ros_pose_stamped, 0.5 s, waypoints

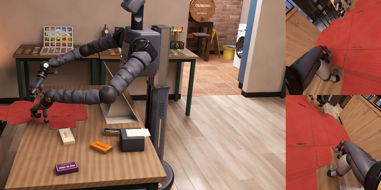R 634 -278 16, 5 6 -100, 65 76 8, 29, tips 16 16 107, 16 78 108, 6 44 75, -10 40 66, -21 39 60. L 631 90 15, 4 -7 -100, -56 82 -8, 30, tips 16 -16 107, 16 -78 107, 6 -44 74, -10 -40 66, -21 -39 59. Base. Camera 678 1772 790, -34 -87 -35, -94 34 5
right_pose: {position: {x: 0.6337, y: -0.2777, z: 0.0161}, orientation: {x: 0.347, y: 0.937, z: 0.037, w: 0.014}}
right_gripper: {position: 0.0293}
right_thumb: {thumb_x: 0.0160, thumb_y: 0.0162, thumb_z: 0.1069}
right_index: {index_x: 0.0160, index_y: 0.0776, index_z: 0.1078}
right_middle: {middle_x: 0.0062, middle_y: 0.0435, middle_z: 0.0747}
right_ring: {ring_x: -0.0100, ring_y: 0.0400, ring_z: 0.0657}
right_little: {little_x: -0.0214, little_y: 0.0394, little_z: 0.0598}
left_pose: {position: {x: 0.6315, y: 0.0902, z: 0.0153}, orientation: {x: -0.294, y: 0.955, z: -0.038, w: 0.012}}
left_gripper: {position: 0.0302}
left_thumb: {thumb_x: 0.0163, thumb_y: -0.0158, thumb_z: 0.1070}
left_index: {index_x: 0.0164, index_y: -0.0780, index_z: 0.1070}
left_middle: {middle_x: 0.0061, middle_y: -0.0439, middle_z: 0.0740}
left_ring: {ring_x: -0.0100, ring_y: -0.0403, ring_z: 0.0662}
left_little: {little_x: -0.0215, little_y: -0.0394, little_z: 0.0591}
base: {forward: 0.0000, left: 0.0000, turn_left: 0.000}

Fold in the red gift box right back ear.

right_pose: {position: {x: 0.6337, y: -0.2770, z: 0.0090}, orientation: {x: 0.347, y: 0.937, z: 0.037, w: 0.015}}
right_gripper: {position: 0.0294}
right_thumb: {thumb_x: 0.0159, thumb_y: 0.0162, thumb_z: 0.1069}
right_index: {index_x: 0.0154, index_y: 0.0776, index_z: 0.1079}
right_middle: {middle_x: 0.0060, middle_y: 0.0435, middle_z: 0.0751}
right_ring: {ring_x: -0.0101, ring_y: 0.0403, ring_z: 0.0663}
right_little: {little_x: -0.0210, little_y: 0.0396, little_z: 0.0596}
left_pose: {position: {x: 0.6309, y: 0.0895, z: 0.0077}, orientation: {x: -0.294, y: 0.955, z: -0.038, w: 0.012}}
left_gripper: {position: 0.0301}
left_thumb: {thumb_x: 0.0164, thumb_y: -0.0156, thumb_z: 0.1070}
left_index: {index_x: 0.0164, index_y: -0.0781, index_z: 0.1071}
left_middle: {middle_x: 0.0061, middle_y: -0.0439, middle_z: 0.0741}
left_ring: {ring_x: -0.0100, ring_y: -0.0404, ring_z: 0.0662}
left_little: {little_x: -0.0212, little_y: -0.0394, little_z: 0.0592}
